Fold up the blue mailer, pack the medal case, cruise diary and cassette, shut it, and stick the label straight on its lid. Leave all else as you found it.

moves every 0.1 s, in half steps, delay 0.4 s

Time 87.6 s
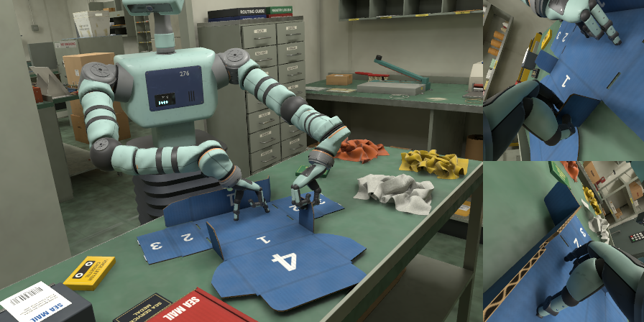C518 R498623506506599487592499539056t513492604i513585605m505537562e403576513 L532611484511597477591499541000t514470591i516457592m505463562e536567571

L480518547m500500497
Ri502491502 L480526545
Rt503509501i502490502 L481536543
Rt503508501 L484540538t505480487m500500498
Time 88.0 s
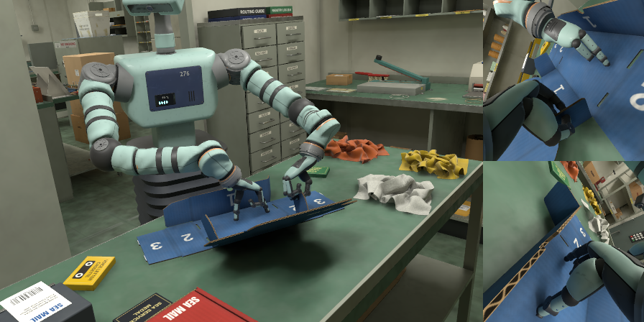C518 R498623506506599487592499539056t513492604i513585605m505537562e403576513 L528610493511596476591500541000t514470591i516458591m505463558e544571581

Rt504508501i502489502 L492528523i503514489
L498514507
Rt504507501i502487502
Ri502486503
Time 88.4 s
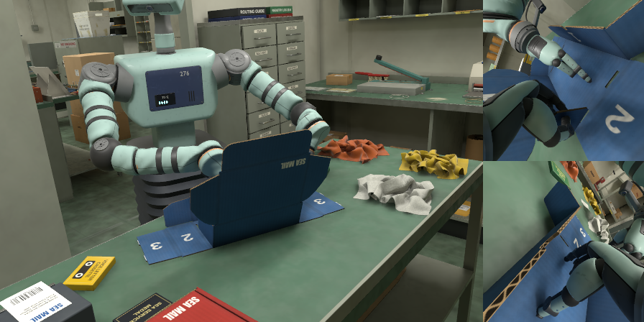C518 R498623506506599487592499539057t512491603i513585605m505537562e403576513 L523615503511596476591499541000t512471591i517460591m505461556e546576591

R498522499t502507502i501489502 L500506500
R498514499t501509498i500488494 L489512499
R498504499t500514492i500486489 L479520500501498502500t507480486m500501499
R495494497t501517489i501484488 L485524498
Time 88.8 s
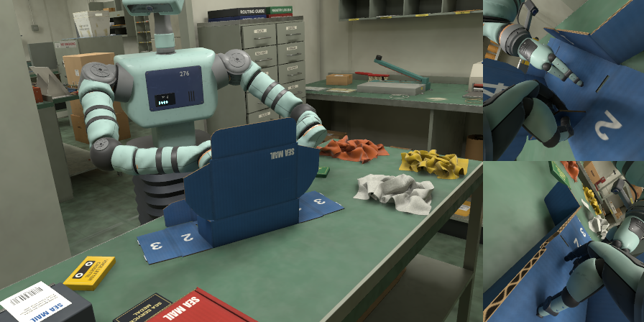C518 R498623506506599487592500539056t512492603i513586605m505537562e403576513 L523617505511596476591499541000t511471591i517460591m505460556e547578594

R496480499502500499500t501515489i501490491 L493522498
R481446493507500502500i500497496 L496522501t505479488i503514489m500501499
R463422486514502504500t500504496i500497498 L496522501
R450418479516502506500
